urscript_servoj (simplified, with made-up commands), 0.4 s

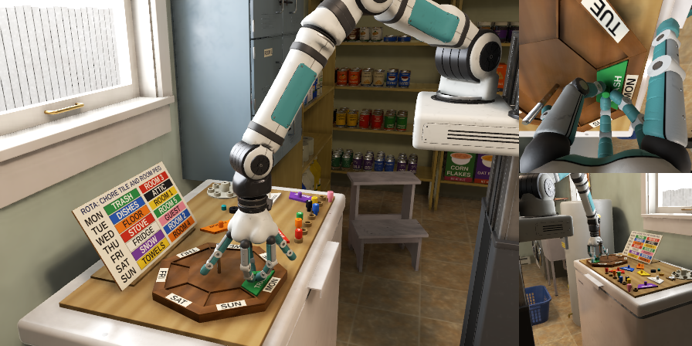R joints -47 60 87 0 33 -80, 460 424 52, 0 0 -100, -59 81 0, 13, tips 0 -13 147, 100 -33 140, 9 12 147, -9 12 147, -100 -33 140. Torso joints 861. Base. Camera 162 1226 568, 31 -89 -32, -94 -33 -1
servoj([-0.8117, 1.0455, 1.5126, 0.0031, 0.5811, -1.3919])
rq_move(235)
set_thumb([0.000, -0.013, 0.147])
set_index([0.100, -0.033, 0.140])
set_middle([0.009, 0.012, 0.147])
set_ring([-0.009, 0.012, 0.147])
set_little([-0.100, -0.033, 0.140])
set_torso([0.861])
set_base([0.000, 0.000, 0.0000])

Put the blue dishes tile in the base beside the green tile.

rq_move(210)
set_thumb([0.000, -0.021, 0.147])
set_index([0.105, -0.035, 0.136])
set_middle([0.013, 0.018, 0.147])
set_ring([-0.013, 0.018, 0.147])
set_little([-0.105, -0.035, 0.136])
